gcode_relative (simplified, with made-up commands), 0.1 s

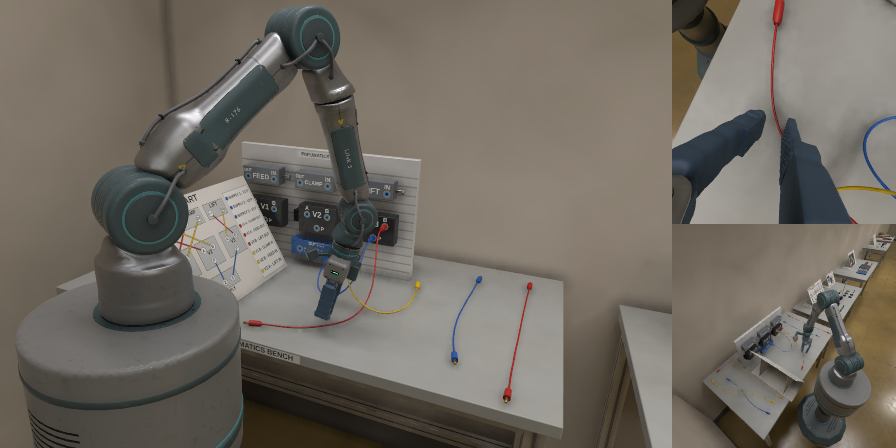R 417 -142 43, -7 25 -97, 97 23 -1, 25. Base. Camera -507 -625 593, 85 43 -31, 46 -89 3

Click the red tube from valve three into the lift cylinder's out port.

G91 G1 X1.9 Y-2.6 Z11.0 A0.0 B0.0 C0.2 S24.5
